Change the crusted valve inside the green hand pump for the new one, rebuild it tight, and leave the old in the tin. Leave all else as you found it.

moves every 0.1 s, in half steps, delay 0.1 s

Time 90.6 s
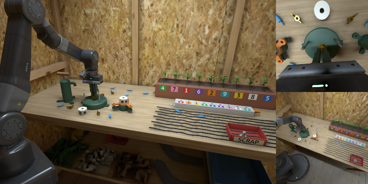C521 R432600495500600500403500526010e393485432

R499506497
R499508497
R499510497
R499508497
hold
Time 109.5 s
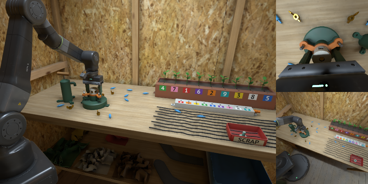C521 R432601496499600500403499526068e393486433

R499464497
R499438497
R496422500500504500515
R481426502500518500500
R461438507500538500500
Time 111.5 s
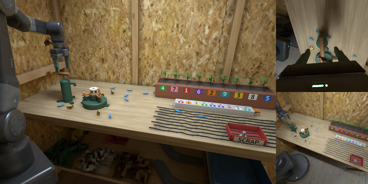C521 R386564507500600500526500597083e374479419

R499526497
R498546499
R498560499
R499566497
R501564498
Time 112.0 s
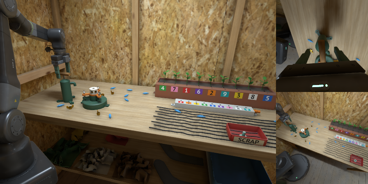C521 R385577507500600500526500597083e374480423

R501558498
R502548496
R502532496
R502518496
R501506498
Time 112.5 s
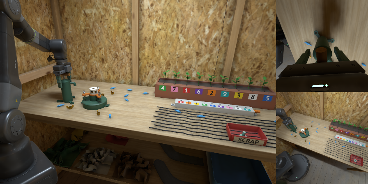C521 R386588507500600500526500597083e374482428

hold
R501502498500500500463
hold
hold
hold
hold
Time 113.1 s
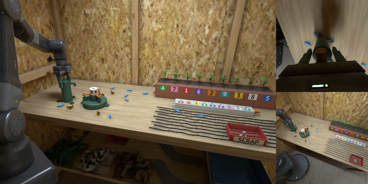C521 R386588508500600501526499597058e374482428

R500502496
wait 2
R500484496
R502462496
R513422496
R528386489
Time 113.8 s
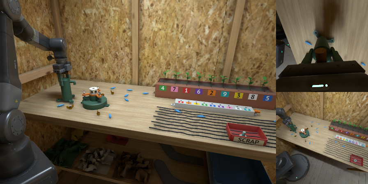C521 R387581507500600500526500597058e374481425

R546372485
R561380481
R589408475
R610438468
R625468464
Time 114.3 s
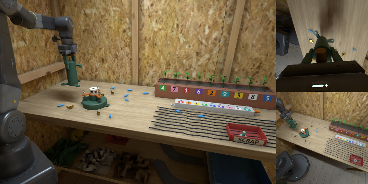C521 R406556502500600500526500597058e380477415

R623486465
R607500469
R585506473
R551512483
R521516490
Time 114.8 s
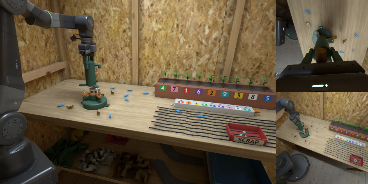C521 R431557495500600500526500597058e387478416

R504510497
hold
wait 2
R499494497
R497494496
R496496496501498498500
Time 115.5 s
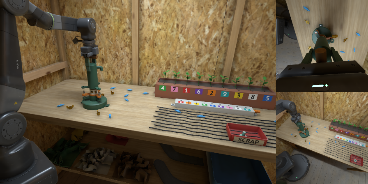C521 R432560495500600500526500597058e387478417

R497500496
R499504497
R499504497
R499504497
R499504497
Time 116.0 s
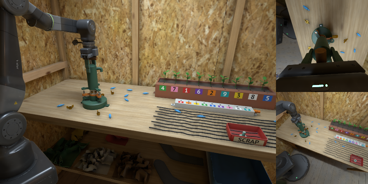C521 R432562495501600500525500597058e387478417

R499504497
R499504497
R499504497
R499504497
R499504497
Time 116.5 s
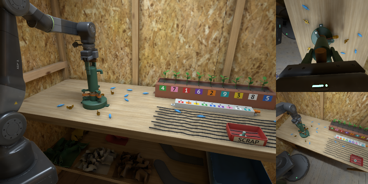C521 R432565495501600500525499597058e387479418

R499504497
R499504497
R499502497
R499504497
R499504497
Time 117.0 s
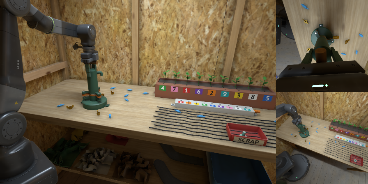C521 R431568495501600501525499597058e388479418

R499504497
hold
hold
R499492497
hold
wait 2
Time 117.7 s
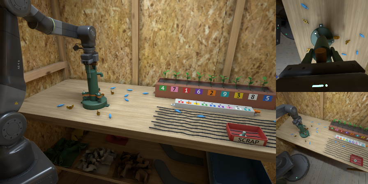C521 R431569495501600500525499597058e388479419

R499500497500500500521
hold
hold
R499498497
hold
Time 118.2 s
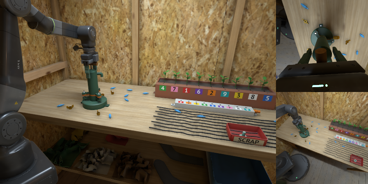C521 R431569495501600500525500597079e388479419

hold
R499494497
R499482497
R499462497
R499432497
R499412497
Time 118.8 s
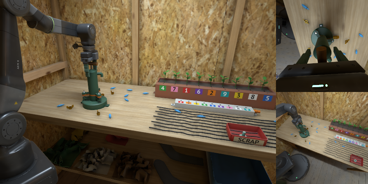C521 R431563495501600500525500597079e387478417

R499406497
R504418506500500500460
R512442526499502497460
R522468554496504494460
R536488585496506491460
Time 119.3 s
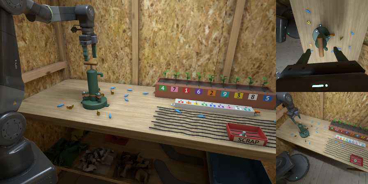C521 R433543499502600500526499597064e388480420

R545502603496508487478
R549514607494510486500
R545534598495510484500
R537568579495512484500
R528596556495512484500
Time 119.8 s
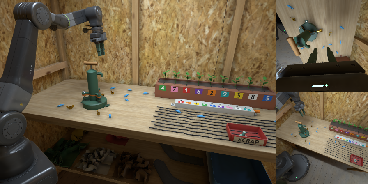C521 R444547525514599494534501594031e395496448

R521612535495510484500
R514620521495510484500
R509622513496510485500
R508622511496508487500
R510620512496508487500
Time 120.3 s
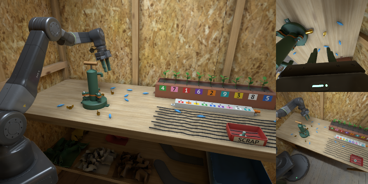C521 R449579534527595486543501590031e396506461

R510612512496508487500
R507594508496508489500
R506570505497506492500
R503546504498504495500
R502526501
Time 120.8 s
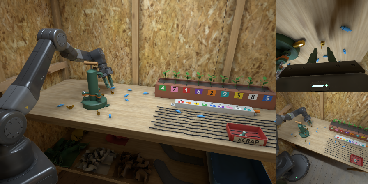C521 R451605537535592480549500587031e396518470

hold
hold
hold
hold
R504512496500498500500
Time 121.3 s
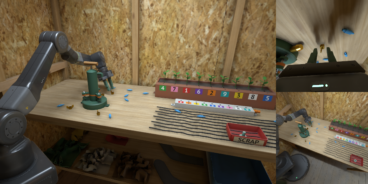C521 R451607537535591480550500587031e396519471

R511526492500496500500
R512528490
R508520493
R505510494
hold
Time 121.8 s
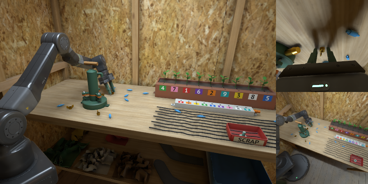C521 R453613536536591480548500588031e398520471

hold
R499498497500500500468
hold
R501498498
hold
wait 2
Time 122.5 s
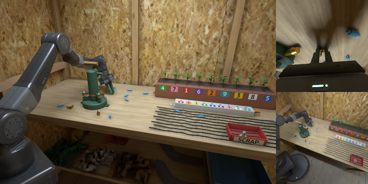C521 R453613536536591480548500588016e398520472

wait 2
R499480497
R497460492500502500500
R479436465500518500500
R459422435500536500500
R446414415500548500500
